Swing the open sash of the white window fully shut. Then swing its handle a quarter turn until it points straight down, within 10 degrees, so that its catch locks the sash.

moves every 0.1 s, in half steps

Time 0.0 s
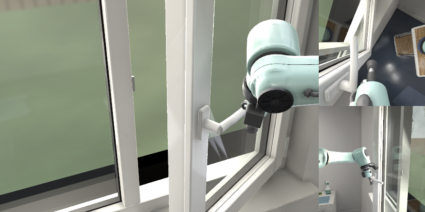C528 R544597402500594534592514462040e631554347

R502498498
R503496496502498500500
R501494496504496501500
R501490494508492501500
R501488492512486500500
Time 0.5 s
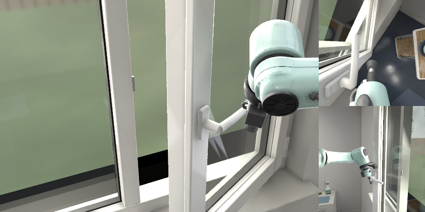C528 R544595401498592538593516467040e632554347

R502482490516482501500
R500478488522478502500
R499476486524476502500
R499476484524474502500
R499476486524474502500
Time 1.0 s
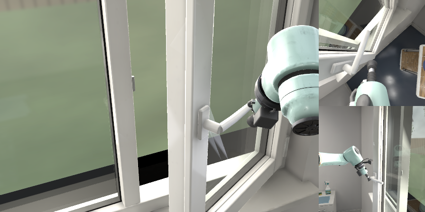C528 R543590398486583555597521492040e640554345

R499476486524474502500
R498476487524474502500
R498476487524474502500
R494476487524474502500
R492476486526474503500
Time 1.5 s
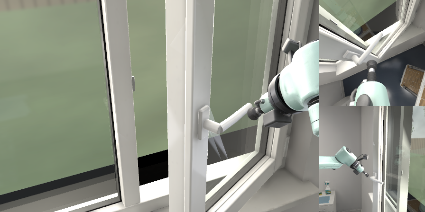C528 R542584395470568567595522521040e649556343

R494476489526474503500
R494476489524474502500
R490476490524474502500
R487478492524474502500
R485480493524474502500
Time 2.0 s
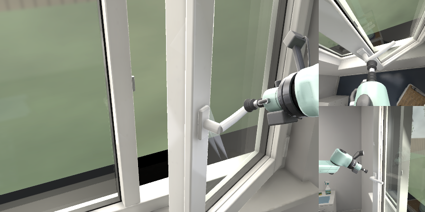C528 R539578392451551571586515548040e656557341

R483482495524474502500
R480486496524474502500
R480486498524474502500
R482490501522476502500
R483494503518480501500
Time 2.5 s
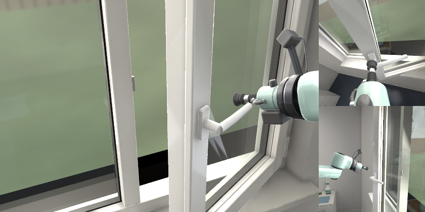C528 R533575392434535567572503569040e659558340

R487498502514486503500
R494500501508490501500
R498498500504494501500
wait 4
R502498498
R504496499
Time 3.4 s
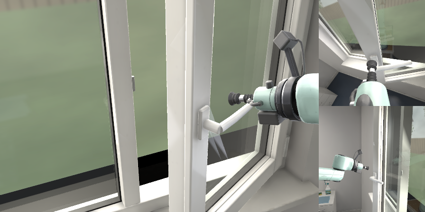C528 R531575393430531564568500574040e659558339

hold
hold
R500498498
R493498505502500502500
R485498514503500505500
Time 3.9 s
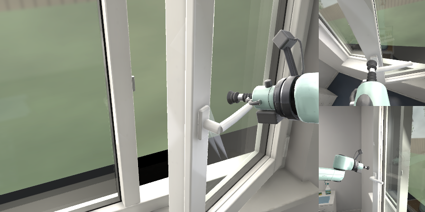C528 R530574394430530564568500574040e659558339

R473498528507500507500
R465496536509500508500
R463498534509500508500
R468498531507500507500
R471498527507502507500
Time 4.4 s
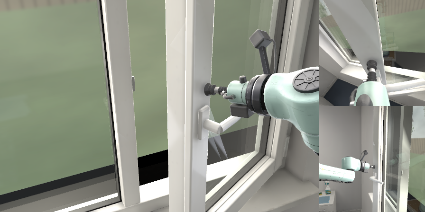C528 R521574403428521567568500573040e648556342

R471498527507504507500
R465500534507508507500
R458498543508512510500
R451498554512516510500
R448498562514520513500
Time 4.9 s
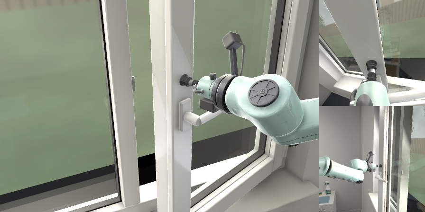C528 R509574414435508575576500565040e633554347

R447498566512520510500
R451498566511520508500
R456498565507520505500
R460498564504518503500
R467498557502516500500
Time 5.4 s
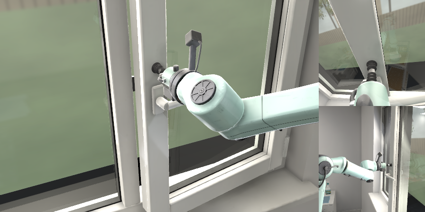C528 R496574432449500586586500551040e611556356

R475498550500514500500
R480496543500512500500
R483496538500510500500
R489498528500508500500
R492498521500506502500
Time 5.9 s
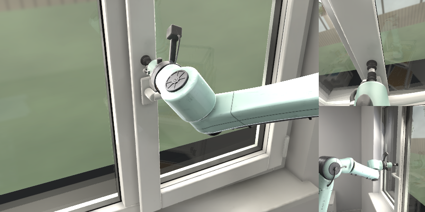C528 R490575443458501591591500542040e599560360

R495496515502504500500
R498496512502504500500
R498498510
R497498508500502500500
R496498509
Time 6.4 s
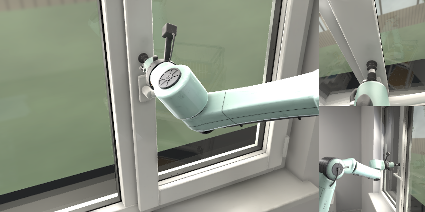C528 R489574447461500592592500539040e595561362

R496498509
R498496512
R497496514
R498496510
hold
hold
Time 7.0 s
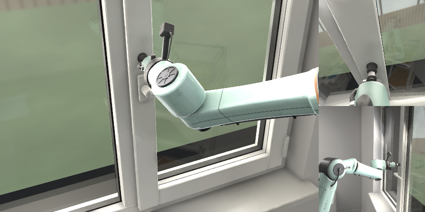C528 R488574449461500592592500539040e593562363

R504498499
R510498488
R528498479
R549498476
R563502491
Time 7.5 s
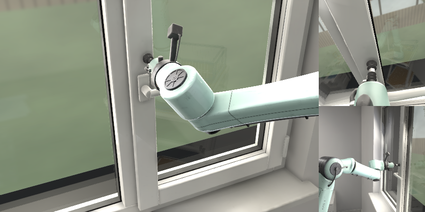C528 R493575445461500592592500539040e599559361

R567508512
R566514526
R564518530498500502500
R552524526494500511500
R541528522492500521500
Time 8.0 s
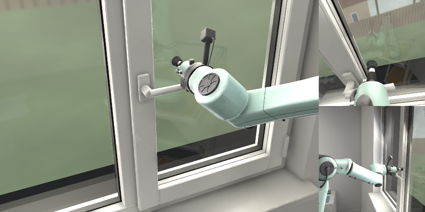C528 R510579451461500592592504539040e609557359

R525536517489500524500
R512538512489500526500
R504536509489500524500
R501532506490500523500
R499532506492500521500
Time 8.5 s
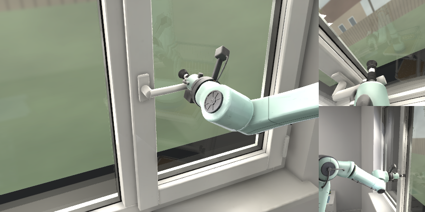C528 R513589455461500592588529538040e608557362

R497538506492500523500
R493558503489500524500
R490568498489500528500
R483570493488500530500
R476570487488500532500
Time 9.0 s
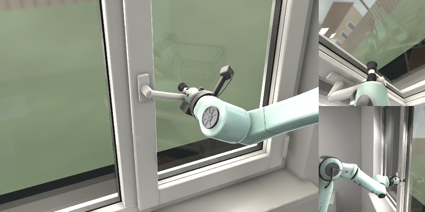C528 R512599456461501592578554533040e604559365

R466568484490500533500
R461564479490502533500
R454558473490502533500
R449550470490502533500
R443544467490502533500
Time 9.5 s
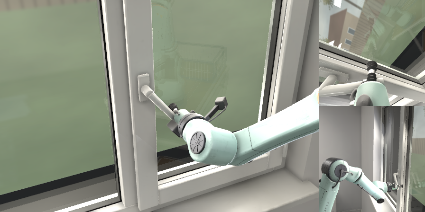C528 R505612452460502592557579523040e596562369

R439536466490502531500
R441526467493502529500
R445518470493504525500
R452510473494504519500
R460506474496502513500
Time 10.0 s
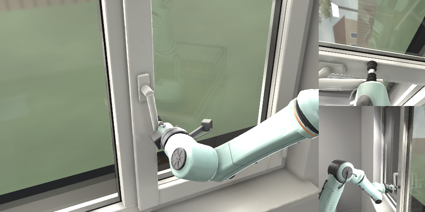C528 R495618448460501591536592515040e588566372

R467502478499504508500
R471500480499504504500
hold
R481500484502504502500
hold
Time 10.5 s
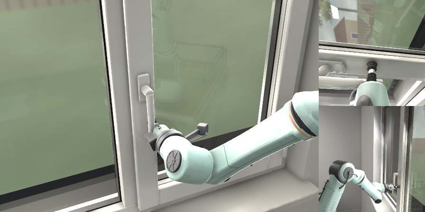C528 R492618447459500591531594513040e587566372

hold
R488500486
R500498490
R521498498
R543494500
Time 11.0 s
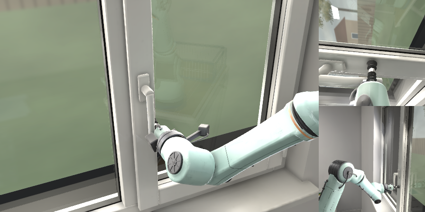C528 R494618447460500591531594514040e588566371

R557482480
R559472454
R552468436
R543466433
R534470437
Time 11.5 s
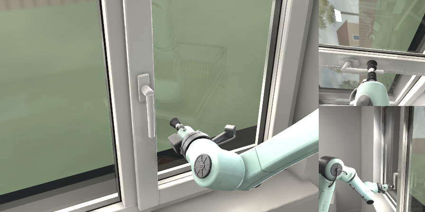C528 R508612435461500592531594514040e602559363

R528476448
R521482463
R514488478
hold
hold
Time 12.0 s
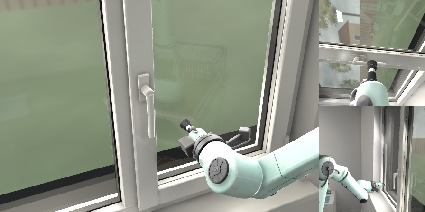C528 R512608427461500592531594513040e609557358

R500498498
hold
hold
hold
hold
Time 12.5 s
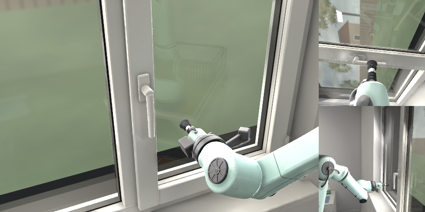C528 R512608427461500592531594513040e608557358

hold
hold
hold
hold
hold
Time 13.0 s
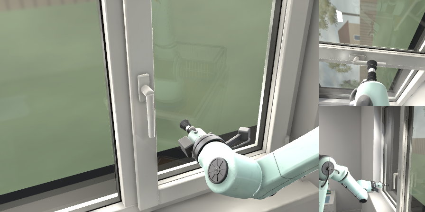C528 R512608427461500592531594513040e608557358

done
